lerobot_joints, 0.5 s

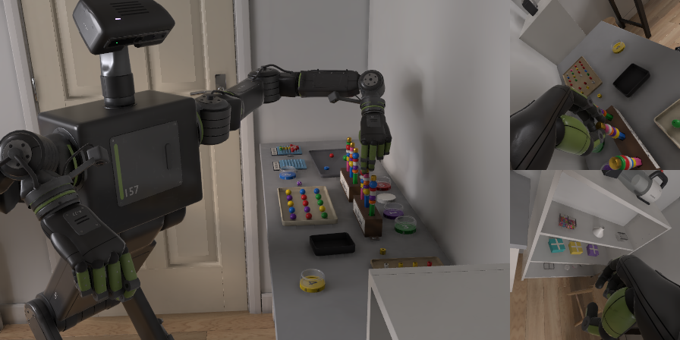R joints 80 80 -55 132 81 -82 43, 389 -284 239, 0 1 -100, 99 16 1, 13, tips 17 27 106, 18 67 107, 7 44 74, -10 40 66, -21 39 60. L joints 81 113 -81 86 130 -83 -80, 246 576 160, 1 0 -100, -61 79 0, 1, tips 16 -37 123, 25 -58 126, 6 -48 122, -10 -41 56, -22 -42 51. Torso joints 374. Base. Camera 1014 -620 660, -66 67 -34, 72 69 -4
{"right_j1.pos": 80.1, "right_j2.pos": 80.2, "right_j3.pos": -55.3, "right_j4.pos": 132.0, "right_j5.pos": 80.6, "right_j6.pos": -81.7, "right_j7.pos": 42.6, "right_grip.pos": 13, "right_thumb_x.pos": 17.2, "right_thumb_y.pos": 27.2, "right_thumb_z.pos": 106.5, "right_index_x.pos": 17.5, "right_index_y.pos": 66.6, "right_index_z.pos": 107.5, "right_middle_x.pos": 6.6, "right_middle_y.pos": 43.7, "right_middle_z.pos": 74.1, "right_ring_x.pos": -9.6, "right_ring_y.pos": 40.0, "right_ring_z.pos": 65.9, "right_little_x.pos": -21.4, "right_little_y.pos": 38.5, "right_little_z.pos": 59.9, "left_j1.pos": 80.6, "left_j2.pos": 112.5, "left_j3.pos": -80.9, "left_j4.pos": 86.4, "left_j5.pos": 129.8, "left_j6.pos": -83.1, "left_j7.pos": -80.3, "left_grip.pos": 1, "left_thumb_x.pos": 16.0, "left_thumb_y.pos": -37.1, "left_thumb_z.pos": 123.4, "left_index_x.pos": 25.0, "left_index_y.pos": -58.3, "left_index_z.pos": 126.0, "left_middle_x.pos": 5.9, "left_middle_y.pos": -47.5, "left_middle_z.pos": 121.9, "left_ring_x.pos": -10.1, "left_ring_y.pos": -41.3, "left_ring_z.pos": 56.5, "left_little_x.pos": -21.7, "left_little_y.pos": -41.8, "left_little_z.pos": 50.9, "t1.pos": 373.8, "forward.pos": 0.0, "left.pos": 0.0, "turn_left.pos": 0.0}

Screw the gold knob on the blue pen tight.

{"right_j1.pos": 80.1, "right_j2.pos": 80.2, "right_j3.pos": -55.3, "right_j4.pos": 132.1, "right_j5.pos": 80.6, "right_j6.pos": -81.7, "right_j7.pos": 42.6, "right_grip.pos": 14, "right_thumb_x.pos": 17.1, "right_thumb_y.pos": 26.6, "right_thumb_z.pos": 106.4, "right_index_x.pos": 17.5, "right_index_y.pos": 66.6, "right_index_z.pos": 107.4, "right_middle_x.pos": 6.6, "right_middle_y.pos": 43.8, "right_middle_z.pos": 73.6, "right_ring_x.pos": -9.6, "right_ring_y.pos": 40.6, "right_ring_z.pos": 65.4, "right_little_x.pos": -21.3, "right_little_y.pos": 38.6, "right_little_z.pos": 59.9, "left_j1.pos": 80.2, "left_j2.pos": 108.7, "left_j3.pos": -79.9, "left_j4.pos": 82.1, "left_j5.pos": 129.5, "left_j6.pos": -90.6, "left_j7.pos": -89.0, "left_grip.pos": 0, "left_thumb_x.pos": 18.9, "left_thumb_y.pos": -51.0, "left_thumb_z.pos": 118.3, "left_index_x.pos": 21.0, "left_index_y.pos": -43.3, "left_index_z.pos": 120.0, "left_middle_x.pos": 6.0, "left_middle_y.pos": -47.7, "left_middle_z.pos": 122.1, "left_ring_x.pos": -10.0, "left_ring_y.pos": -43.2, "left_ring_z.pos": 55.6, "left_little_x.pos": -21.4, "left_little_y.pos": -41.8, "left_little_z.pos": 50.6, "t1.pos": 373.8, "forward.pos": -0.1, "left.pos": 0.1, "turn_left.pos": 0.0}
